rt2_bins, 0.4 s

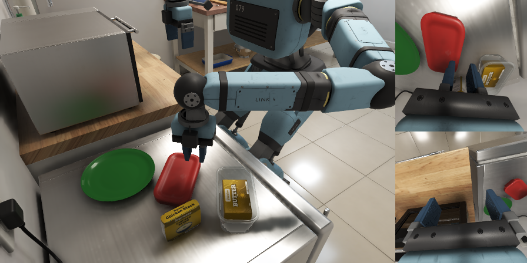R 505 80 1116, 0 0 -100, 0 100 0, 94. L 657 421 950, 0 1 -100, -72 69 1, 26. Camera 887 834 1376, -40 -69 -60, -85 52 -3

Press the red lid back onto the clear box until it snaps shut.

0 128 127 128 128 128 128 0 130 124 123 128 128 126 184
